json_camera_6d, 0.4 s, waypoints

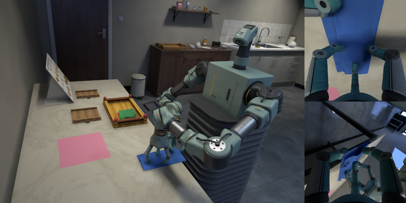R 127 255 1083, -1 89 -46, 11 -46 -88, 41, tips 0 -29 147, 25 14 147, -24 14 147. L 24 279 1004, -9 90 43, 80 32 -51, 60, tips 0 38 146, 33 -19 146, -33 -20 146. Base. Camera 693, 9 -90 -43
{"right": {"position": [0.127, 0.255, 1.083], "rotation": [0.994, 0.057, 0.093, 0.109, -0.461, -0.881], "gripper": 0.041, "thumb": [0.000, -0.029, 0.147], "index": [0.025, 0.014, 0.147], "middle": [-0.024, 0.014, 0.147]}, "left": {"position": [0.024, 0.279, 1.004], "rotation": [0.592, -0.295, 0.750, 0.801, 0.322, -0.506], "gripper": 0.060, "thumb": [0.000, 0.038, 0.146], "index": [0.033, -0.019, 0.146], "middle": [-0.033, -0.020, 0.146]}, "base": [0.000, 0.000, 0.000]}

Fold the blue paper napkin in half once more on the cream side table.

{"right": {"position": [0.132, 0.257, 1.077], "rotation": [0.994, 0.057, 0.093, 0.109, -0.462, -0.880], "gripper": 0.025, "thumb": [0.000, -0.021, 0.147], "index": [0.017, 0.010, 0.147], "middle": [-0.017, 0.010, 0.147]}, "left": {"position": [0.024, 0.281, 1.005], "rotation": [0.591, -0.294, 0.751, 0.801, 0.318, -0.506], "gripper": 0.062, "thumb": [0.000, 0.038, 0.146], "index": [0.035, -0.021, 0.147], "middle": [-0.034, -0.019, 0.146]}, "base": [0.000, 0.000, 0.000]}
